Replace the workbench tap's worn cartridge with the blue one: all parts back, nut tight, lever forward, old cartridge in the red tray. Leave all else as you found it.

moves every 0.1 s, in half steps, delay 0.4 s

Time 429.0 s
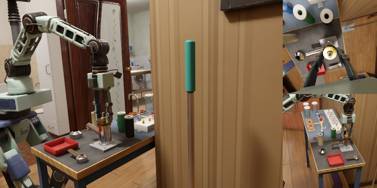C510 R459560463500600500580500440050e385457499

R500500498502392504500
R500500500500392504500e491518477
R500500500500390502500
R500500500500390502500
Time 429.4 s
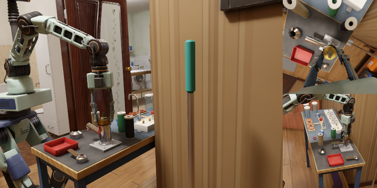C510 R459560463501600500598499521050e381459494

R500500500500392504500
R500500500500390504500
R500500500500392502500e490516483
R500500500500392500500
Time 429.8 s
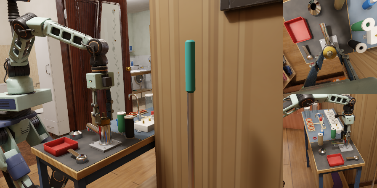C510 R459560463501600501550499586050e379462489

R500500500500392500500
R500500500500390502500e490518483
R500500500500392502500
R498500500500390502500
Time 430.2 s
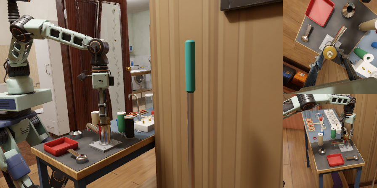C510 R459559463500600501471499596050e377466485

R498500500502388502500
R500500498502390502500e494522485
R500500498502390502500
R500500500500392504500
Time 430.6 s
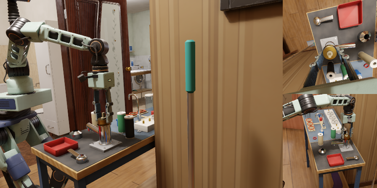C510 R459559463500600500415500552050e376468483

R500500500500392504500e497520490
R500500500500394504500
R500500500500406502500
R498500500500426502500
